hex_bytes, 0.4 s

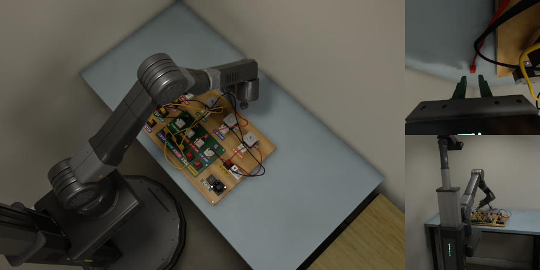R 1 1196 722, -33 67 66, -89 0 -45, 27. Base. Camera 1237, -7 93 37, 100 7 0

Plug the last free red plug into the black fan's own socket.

83D81E83E910818925C17800800800
